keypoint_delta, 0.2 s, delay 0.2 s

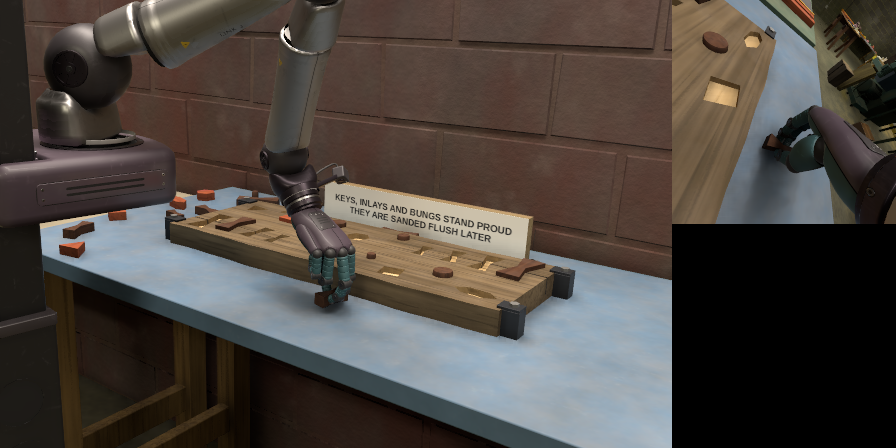R 7 418 1103, 0 100 0, 65 0 -76, 5, tips 15 38 124, 24 58 125, 6 58 125, -10 40 62, -21 39 56. Base. Camera 444, 1 27 96, 100 -3 0

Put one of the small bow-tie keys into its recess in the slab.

R529431534504500495498500505t504529487i497485494m499485493r500500496l500501497 B500500500
